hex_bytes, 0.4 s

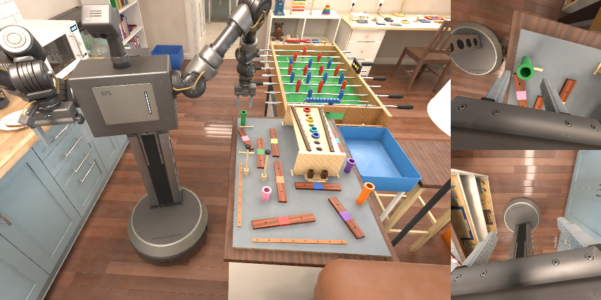R -487 485 582, 0 100 0, -99 0 -17, 110. L 102 717 1157, 0 100 0, 100 0 -6, 56. Base. Camera 866, 0 67 74, 100 0 0

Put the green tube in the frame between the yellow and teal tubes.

8008008008008008000008007FE9268008008007DC800800800
